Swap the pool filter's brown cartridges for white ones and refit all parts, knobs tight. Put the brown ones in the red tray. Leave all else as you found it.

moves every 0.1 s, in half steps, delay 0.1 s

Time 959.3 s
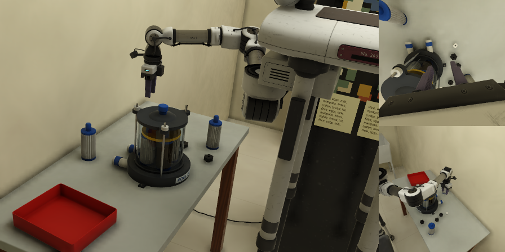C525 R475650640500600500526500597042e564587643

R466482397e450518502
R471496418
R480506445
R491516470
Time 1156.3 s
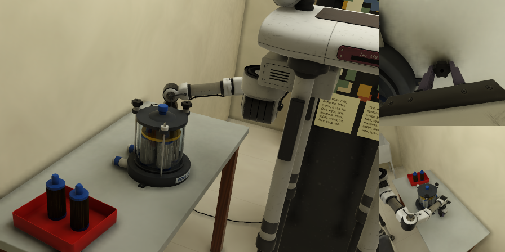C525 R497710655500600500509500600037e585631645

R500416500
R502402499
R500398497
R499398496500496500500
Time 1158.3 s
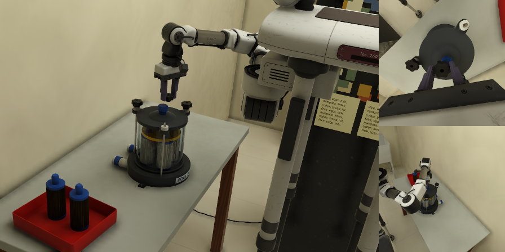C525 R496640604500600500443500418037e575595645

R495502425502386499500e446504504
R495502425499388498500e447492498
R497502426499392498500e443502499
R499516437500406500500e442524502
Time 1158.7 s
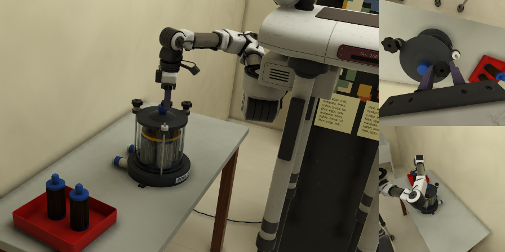C525 R495640588500600500521500402037e563596646

R500532451500424500500e451534503
R498538470499452498500
R500536486499476498500
R499522496
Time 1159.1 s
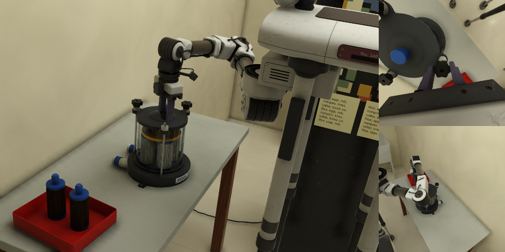C525 R495647581500600500556500417037e555602646

hold
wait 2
R501502502
R501506502
R502510499
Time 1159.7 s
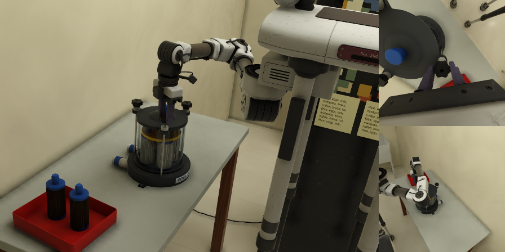C525 R495649581500600500557500418037e555603646

R502510499
R500510500
R498510501
R500508500
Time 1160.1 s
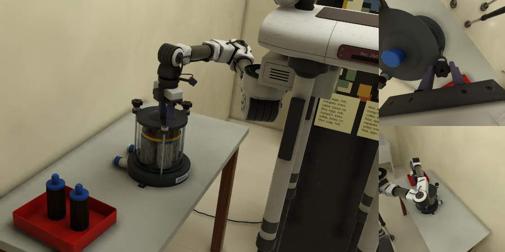C525 R495651581500600500557500418037e555604647

R500500500500500500500
hold
hold
hold
hold
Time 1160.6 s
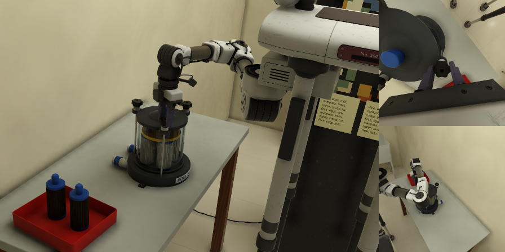C525 R495651581501600500557499418037e555604647

hold
R500500500501508502500
R500500500501548502500
R499502498501592502500
R499502498500616503500
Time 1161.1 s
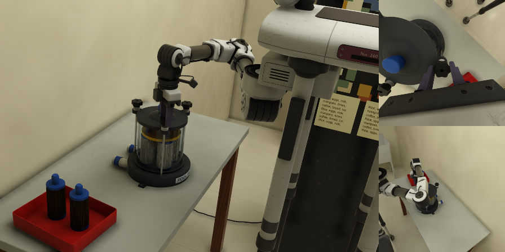C525 R495651581501600500527500404037e556601646

R499502498501620504500
R500502500501620502500
R500502500501620502500e513448488
R500502500501622502500
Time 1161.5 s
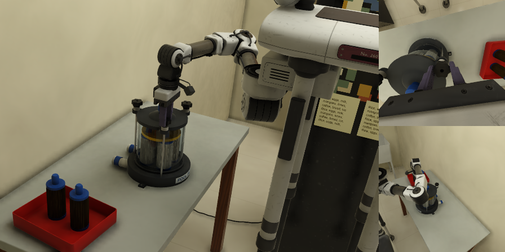C525 R495651581500600500444500417037e559591644

R500502500500622503500e510468490
R498502501500620503500e504486495
R498502501500620503500e500502500
R498502501500622503500e502500499
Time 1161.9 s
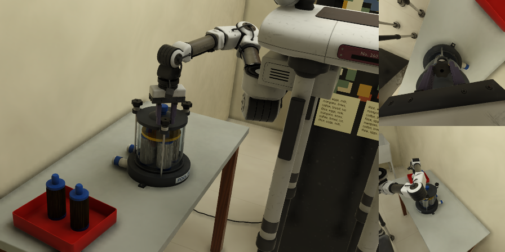C525 R495651581501600500401501490037e560587643

R498502501501622504500e500506500
R498502501501620504500e504498499
R498502501501620504500e503502500
R498502501502622503500e503498500
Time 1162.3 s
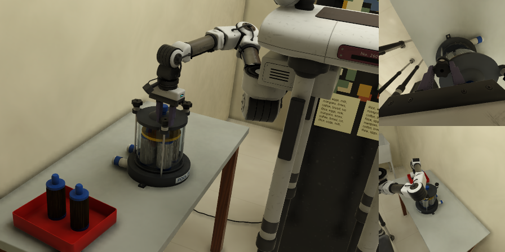C525 R495651581501600499428501570037e560587643

R498502501502622503500e498504501
R500502500502620503500e503496500
R500502500502620503500e504498502
R501502502502620503500e503494498
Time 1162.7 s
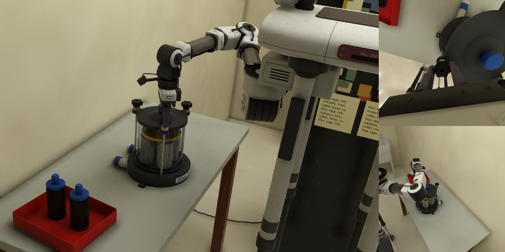C525 R495651581500600499507501600037e560587643

R501502502501622502500e500502500
R500502500501622502500e500498500
R500502500501620502500e500500500
R500502500501620502500e502496499
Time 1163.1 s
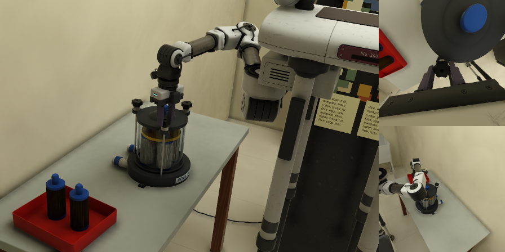C525 R495651581500600500581500559037e560587643

R500502500501622502500e498502501
R500502500501622502500e500498500
R500502500501612502500
R500502500501572502500
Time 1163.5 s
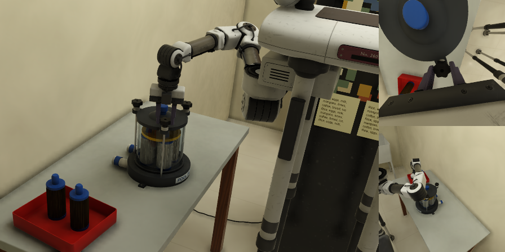C525 R495651581501600500597499478037e560585642

R500502500501528502500
R500502500501506502500
hold
hold
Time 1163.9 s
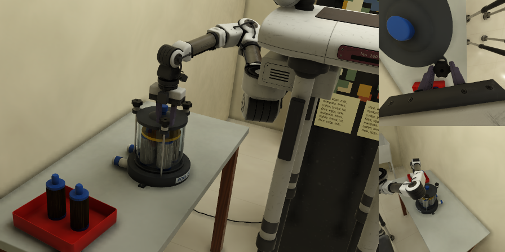C525 R495651581501600500593499464037e561583641

R500500500500500500500
hold
hold
hold
R500500500500500500510
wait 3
R500500500500496500500
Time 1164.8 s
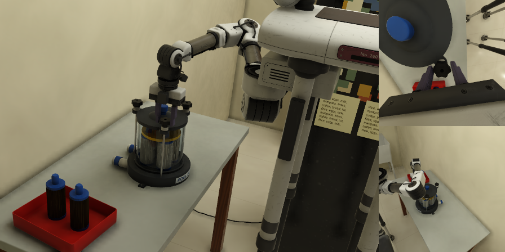C525 R495651581501600500593499464047e561583641

R500500500501458502500
R500502500501414502500
R500502500500388500500
R500502500502382499500e483554514
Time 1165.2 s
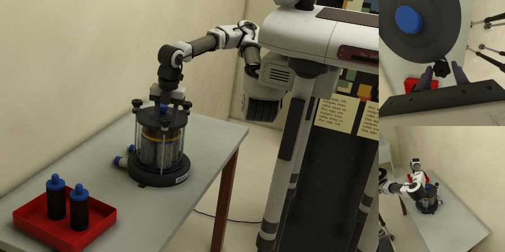C525 R495652581500600500600500504047e560589644

R499500498502380499500
R499500498502380499500
R498500501502382499500
R500500500500382500500
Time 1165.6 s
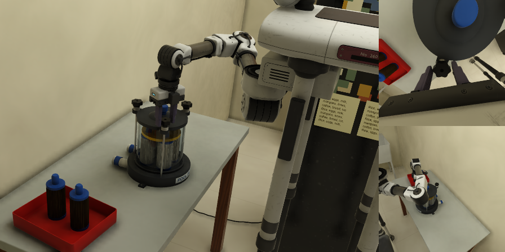C525 R495652581500600500562500578047e557599646

R500500500500380500500e490548507
R500500500502380499500e491530504
R500500500502380499500e494508499
R500498500502382499500
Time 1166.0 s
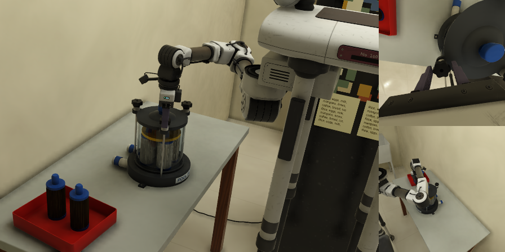C525 R495652581500600500481500598047e555605647

R500500500502382499500e500498500
R500500500500380497500e500494500
R500500500500380497500e498504501
R500500500500380500500e504496499
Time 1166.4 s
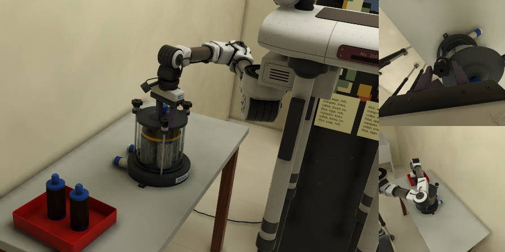C525 R495652581500600500413500549047e555606647

R500500500500380500500
R502500499502380499500e500498500
R500500500502382499500e500498500
R500500500502382499500e500498500
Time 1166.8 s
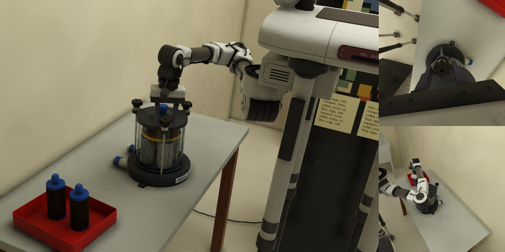C525 R495652581500600500406500466047e555605647

R500500500500380497500e500494500
R500500500500380497500
R500500500502382499500e504496502
R500500500500380500500e502498499
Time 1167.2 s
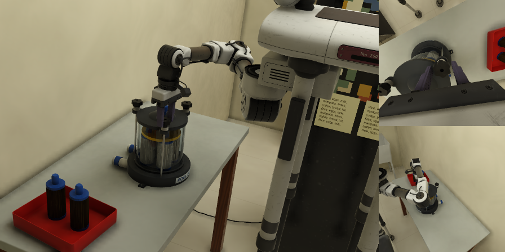C525 R495652581500600500465500406047e555606647

R500500500502380499500
R500500500502384499460
R500500500500420500460
R500500500500464500460
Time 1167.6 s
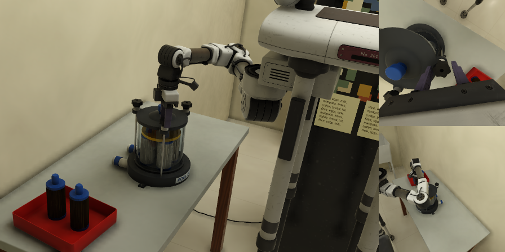C525 R495652581500600500545500411047e554610647

hold
R500500500500500500460
R500500500500502500490
R500500500500504500490
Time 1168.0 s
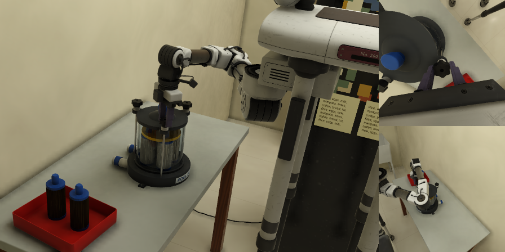C525 R495652581499600500552500414038e554611647

R500500500500540500490
R500500500500586500500
R500500500498614501500
R500500500498620501500
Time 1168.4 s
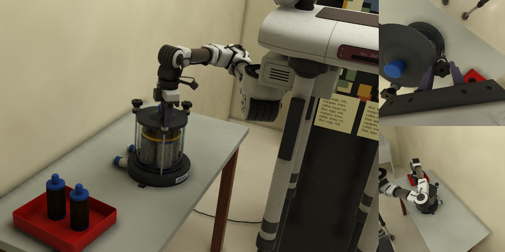C525 R495652581500600500514500401038e555606647

R500500500498620501500
R500500500498622501500e517450493
R500500500498622501500
R500500500500622503500
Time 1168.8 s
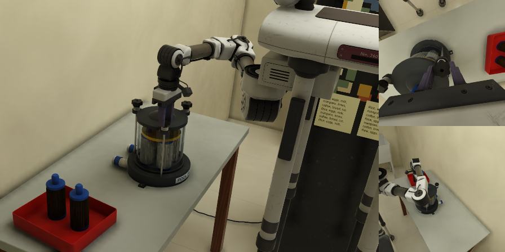C525 R495652581501600501433501426038e557595645

R500500500500620503500
R500500500500620503500
R500500500500622503500e511480495
R500500500501622504500e510486497
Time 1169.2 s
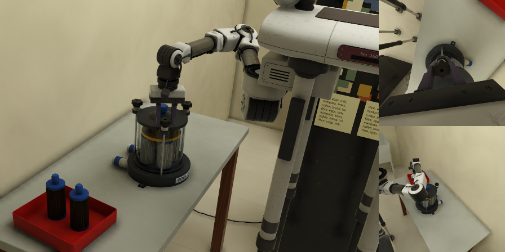C525 R495652581501600500400501504038e559587643

R500500500501622504500e504504502
R500500500501622504500e504496499
R500500500501620504500e500506500
R500500500501620502500e500494497
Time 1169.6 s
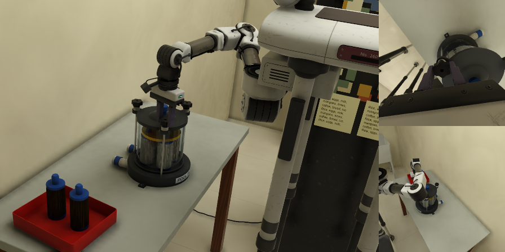C525 R495652581501600500439501579038e560587643

R500500500501622502500e500500500
R500500500501622502500e503492498
R500500500501620502500e498502501
R500500500501620502500e502494499
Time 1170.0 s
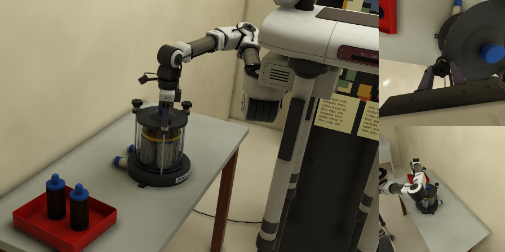C525 R495652581500600500522500598038e560587643

R500500500501622502500e498502501
R500500500501622502500e500498500
R500500500501622502500e498508504
R500500500500622503500
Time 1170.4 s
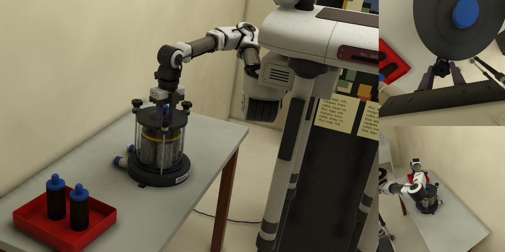C525 R495652581500600500589500546038e560587643

R500500500500622503500e509468489
R500500500500618503500e504482492
R500500500500582503500e501506502
R500500500500536503500
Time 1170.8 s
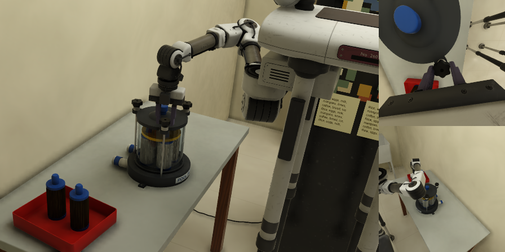C525 R495652581501600500593499464038e560584642

hold
hold
R500500500501500502510
hold
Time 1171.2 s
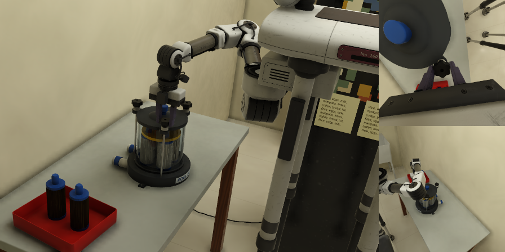C525 R495652581501600500590499457037e560585642

hold
hold
R500500500500496500500
R500500500500460500500
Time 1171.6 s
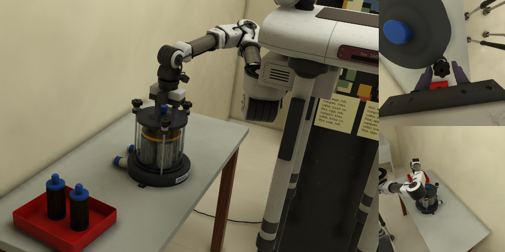C525 R495652581500600500591500458048e560585642

R500500500500414500500
R500500500500386500500e486556515
R498500501502380499500
R497500500502378499500
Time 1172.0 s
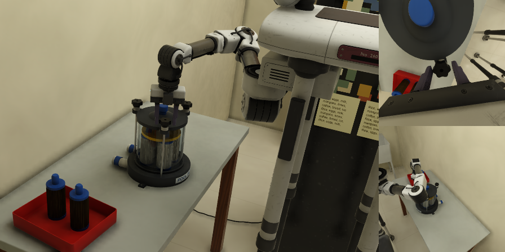C525 R495652581500600500596500529048e558594645

R499500498502378499500
R500500500500380500500
R500500500500380500500e487550507
R500500500502378499500
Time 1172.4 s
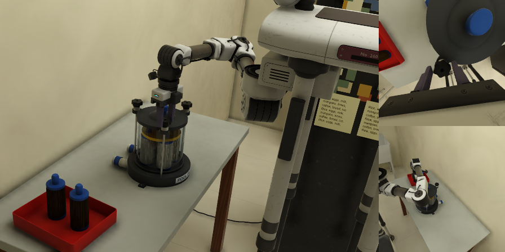C525 R495652581499600500540500592048e556603646

R500502500502378499500e496510501
R500500500502378499500
R501500502502380499500e500502500
R500500500502380499500e503494500
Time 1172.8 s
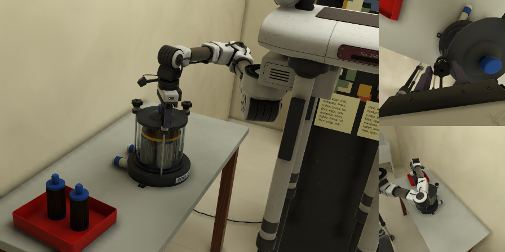C525 R495652581500600500455500589048e555606647

R500500500502378499500
R500500500499378498500e504494499
R500500500499378498500
R500500500502380499500e500496500
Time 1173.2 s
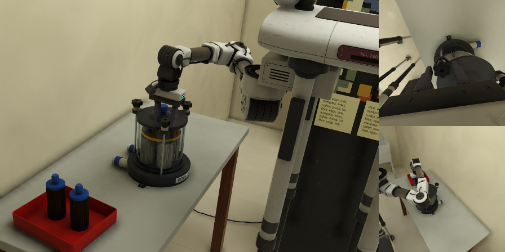C525 R495652581500600500402500522048e555606647

R500500500502378499500e500496500
R500500500502378499500
R500500500500378500500e500498497
R500500500502380499500
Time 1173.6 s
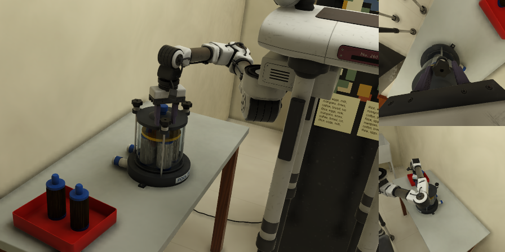C525 R495652581499600500421500439048e555606647

R500500500502380499500e502490499
R500500500500378497500e499494498
R500500500502378499500
R500500500500378500500
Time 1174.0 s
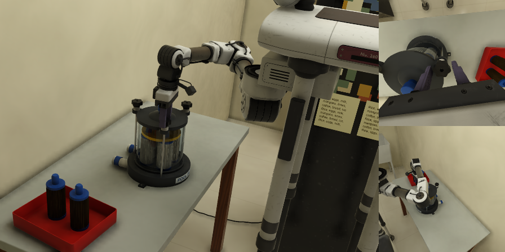C525 R495652581500600500496500400048e555607647

R500500500500382500460
R500500500502418499460
R500500500502464499460
R500500500
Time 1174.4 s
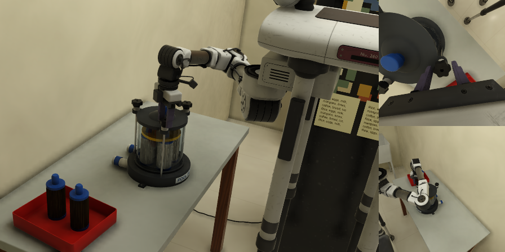C525 R495652581500600500552500415042e553613647

R500500500500500500460
R500500500500502500490
R500500500500504500490
R500500500500540500490
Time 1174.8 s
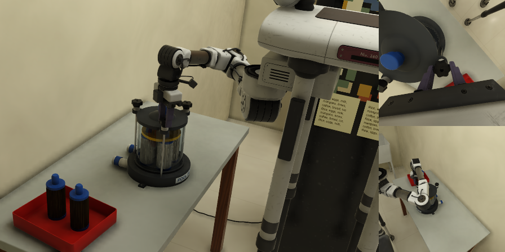C525 R495652581500600500551500414038e553613647

R500500500498586501500
R500500500498614501500
R500500500498620501500
R500500500498620501500e517452496
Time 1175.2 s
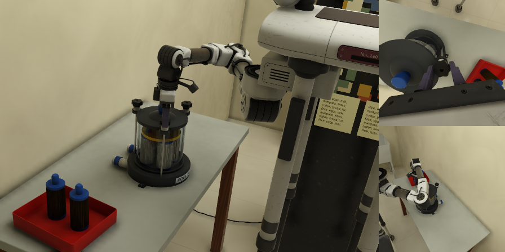C525 R495652581500600500482500402038e555606647

R500500500498620501500
R500500500500622503500
R500500500500622503500
R500500500500622503500
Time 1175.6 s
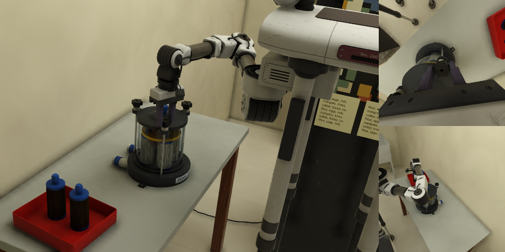C525 R495652581501600501413501450038e557595645

R500500500498622504500
R500502500498622504500
R500500500500620503500e507484495
R499500498500620503500e506490498
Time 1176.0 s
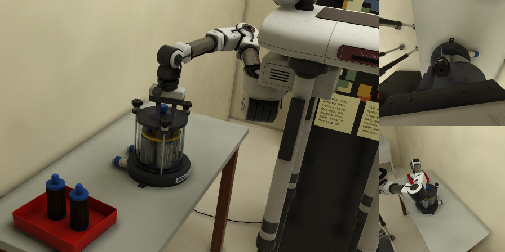C525 R495652581501600500406501535038e560588643

R499500498501620504500e501504502
R499500498502622503500e502494499
R500500500501622502500e500506503
R498502501501622502500e500494497
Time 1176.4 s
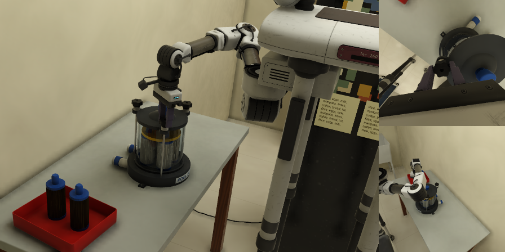C525 R495652581501600499467501594038e560588643

R498500501502620503500e498504501
R498502501502622503500e500492497
R498502501501622502500e498502501
R498502501501622502500e500492497
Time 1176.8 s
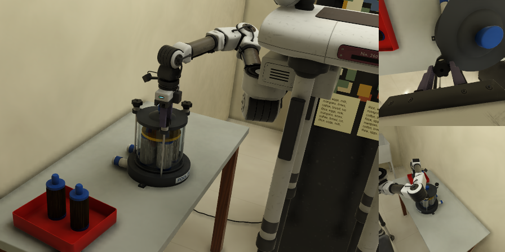C525 R495652581500600500551500586038e560588643

R498502501501622502500e498504501
R498502501501622502500e500494497
R498500501501620502500e498504501
R498500501500620503500e503494498
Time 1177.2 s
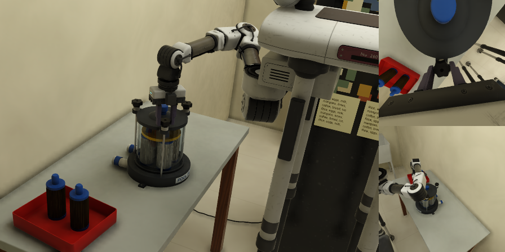C525 R495652581500600500599500516038e560588643

R498502501500618503500
R498500501501584502500
R500500500501538502500
hold
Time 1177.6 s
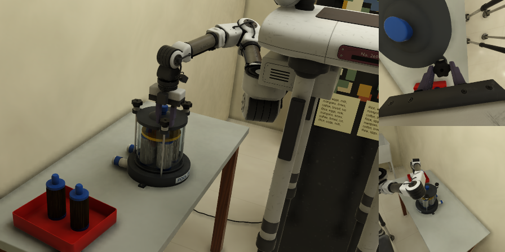C525 R495652581501600500591499458038e561583641

hold
R500500500501498502510
R498500501501498502509
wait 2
R500500500501498502500
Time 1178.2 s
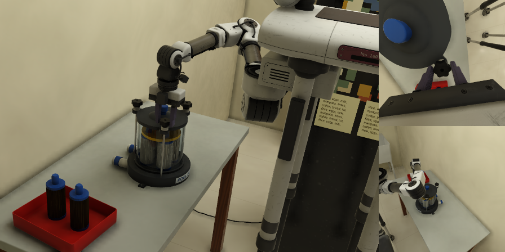C525 R495652581500600500591500459048e561583641

R502500499500462500500
R500500500500414500500e493542515
R500500500500386500500
R500502500502380499500
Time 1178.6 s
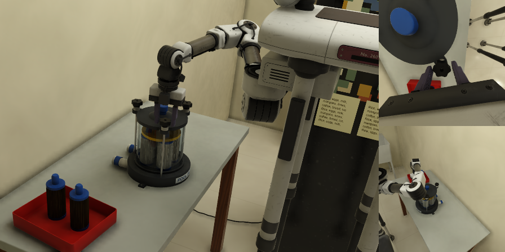C525 R495652581500600500600500497047e560589643

R500500500502380499500
R500500500502378499500e487550512
R500500500502378499500
R500500500502380499500
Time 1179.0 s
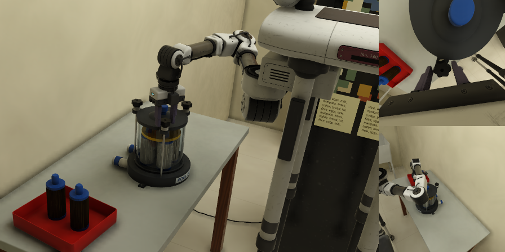C525 R495652581500600500566500575047e557599646

R500500500500380500500
R500500500500380500500
R500500500502378499500e496510501
R500500500502378499500
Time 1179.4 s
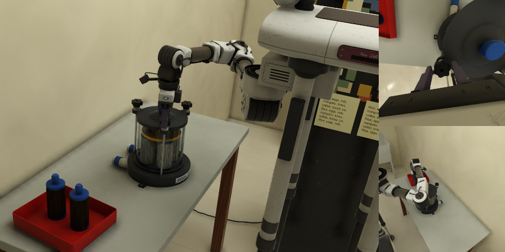C525 R495652581499600500486500599047e555606647

R500500500502380499500e500500500
R500500500502380499500e500498500
R500500500502380499500
R500500500500378497500e500496500
